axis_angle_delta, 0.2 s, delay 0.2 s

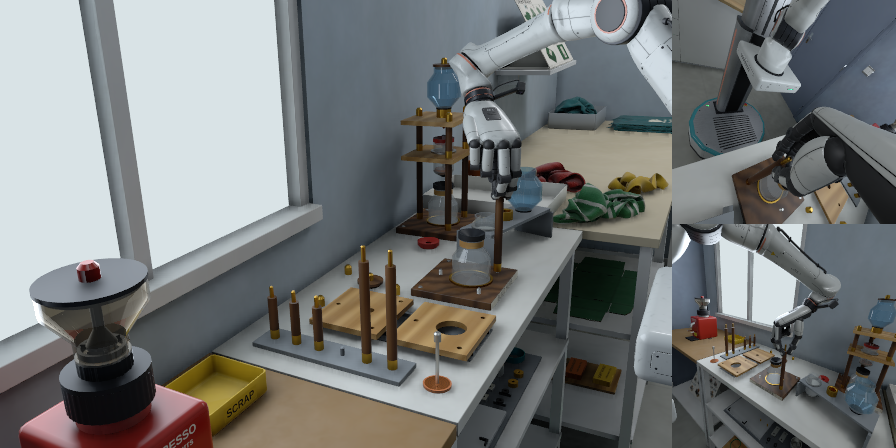R 517 -234 213, 0 0 -100, -63 78 0, 6, tips 22 51 176, 34 79 178, 8 77 177, -15 61 80, -32 60 72. Base. Camera 121 1099 593, 50 -81 -31, -86 -51 -5

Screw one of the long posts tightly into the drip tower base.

position: 0.1 0.0 -0.1; rotation: -0.03 -0.18 0.98 1.3; gripper: 1.0; thumb: 0.0 -0.2 -0.1; index: 0.1 0.3 -0.1; middle: 0.0 0.3 -0.1; ring: 0.0 0.0 0.0; little: 0.1 0.0 0.0
base: 0.0 0.0 0.0
